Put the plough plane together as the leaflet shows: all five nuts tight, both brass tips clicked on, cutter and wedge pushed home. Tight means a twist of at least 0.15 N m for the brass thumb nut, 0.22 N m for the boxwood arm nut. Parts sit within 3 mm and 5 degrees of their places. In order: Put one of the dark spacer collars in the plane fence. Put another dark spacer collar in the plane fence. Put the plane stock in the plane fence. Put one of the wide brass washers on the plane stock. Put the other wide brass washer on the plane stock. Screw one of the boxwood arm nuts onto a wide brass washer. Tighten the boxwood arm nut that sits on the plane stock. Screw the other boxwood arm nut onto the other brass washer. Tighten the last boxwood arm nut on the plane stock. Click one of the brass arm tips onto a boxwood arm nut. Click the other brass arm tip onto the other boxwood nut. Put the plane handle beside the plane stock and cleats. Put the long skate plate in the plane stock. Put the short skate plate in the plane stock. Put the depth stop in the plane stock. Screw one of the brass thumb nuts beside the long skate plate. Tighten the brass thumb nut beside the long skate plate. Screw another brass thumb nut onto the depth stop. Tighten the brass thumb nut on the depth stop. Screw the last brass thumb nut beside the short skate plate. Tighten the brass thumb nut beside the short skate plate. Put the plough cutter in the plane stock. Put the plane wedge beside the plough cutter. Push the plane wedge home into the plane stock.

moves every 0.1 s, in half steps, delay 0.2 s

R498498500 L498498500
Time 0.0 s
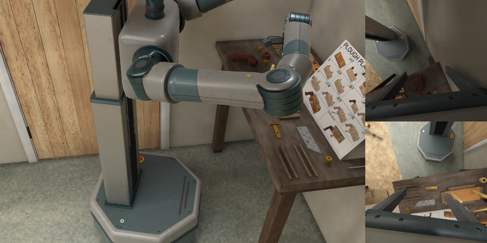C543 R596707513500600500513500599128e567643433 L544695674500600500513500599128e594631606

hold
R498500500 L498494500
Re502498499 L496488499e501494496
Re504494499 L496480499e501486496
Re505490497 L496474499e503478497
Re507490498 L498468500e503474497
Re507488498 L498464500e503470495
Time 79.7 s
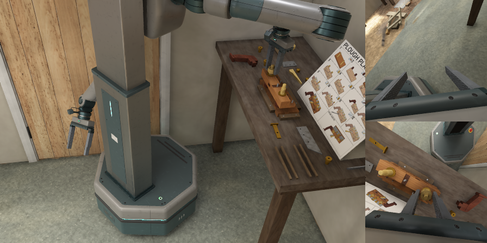C543 R610737592500600500440500580043e622638514 L378867586481577439422526557128e432741630

R496498500500434498500
hold
R498496500500488500500
hold
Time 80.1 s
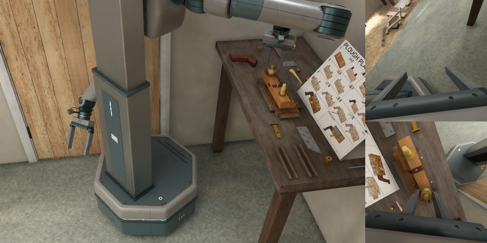C543 R610737592500600500406500535043e622637515 L378867586481577439422526557128e432741630

hold
hold
R496498500500500500460
R496498500500500500460
R496498500500500500460
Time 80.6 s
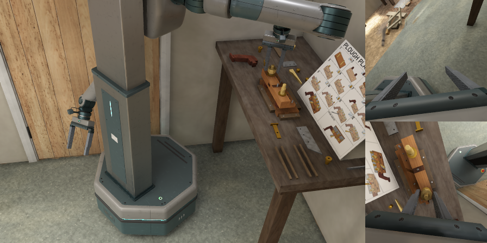C543 R610736592500600500405500532043e622636515 L378867586481577439422526557128e432741630

R498498500500500500490
R498498500500508500490
R498498500500546500490
R498500500500592500500e500502502
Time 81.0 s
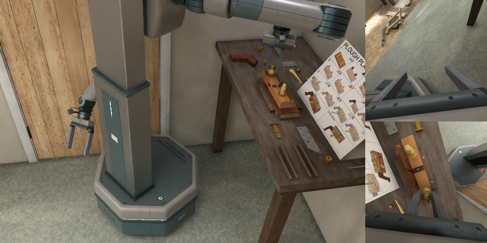C543 R610736592500600500405500532033e622636515 L378867586481577439422526557128e432741630

R498500500500624500500
R498500500500638500500
R496500500500644500500
R496500500500646500500e500508500
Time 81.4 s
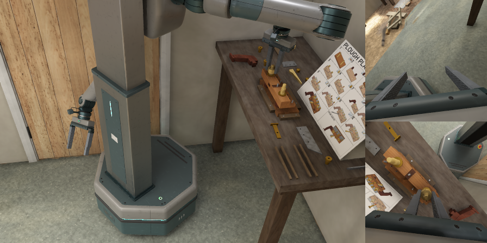C543 R610736592500600500433500574033e622637515 L378867586481577439422526557128e432741630

R496500500500646500500
R496500500500644500500
R496500500500644500500
R496500500500644500500e500504498
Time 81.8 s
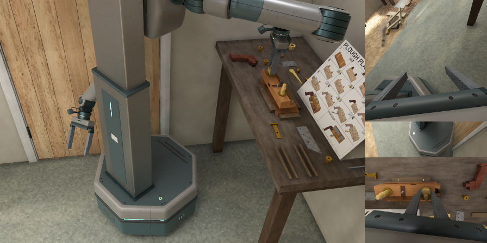C543 R610737592501600500510500600033e621638514 L378867586481577439422526557128e432741630

R496500500500646500500
R496500500500646500500
R496500500500646500500
R496500500500646500500e500504496
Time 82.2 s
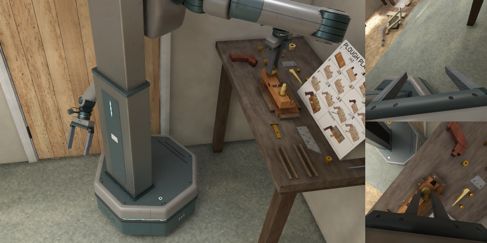C543 R610737592501600500580500560033e621640514 L378867586481577439422525557128e432741630

R496500500500646500500
R496500500500644500500
R496500500500644500500
R498500500500644500500e498508494
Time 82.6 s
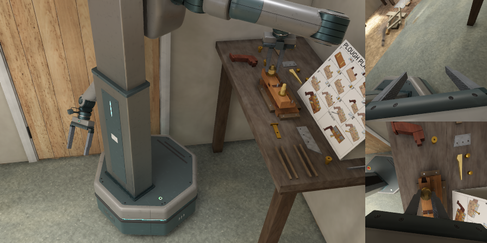C543 R610737592500600499598500480033e621641514 L378867586481577439422526557128e432742630

R498500500500646500500
R498500500500646500500
R498500500500646500500e498506496
R498500500500646500500
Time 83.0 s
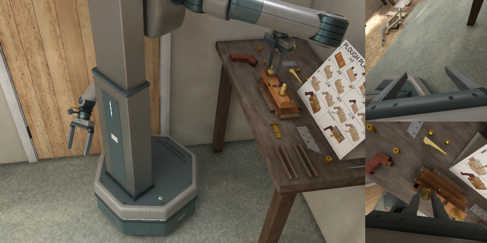C543 R610737592500600500551500414033e621642513 L378867586481577439422526557128e432741630

R498500500500646500500
R498500500500644500500e498506498
R498500500500644500500
R498500500500638500500
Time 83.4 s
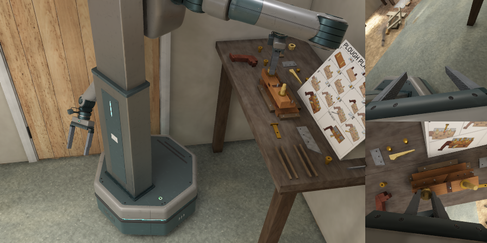C543 R610737592500600500470500405033e620644512 L378867586481577439422526557128e432741630

R498500500500600500500
hold
hold
hold
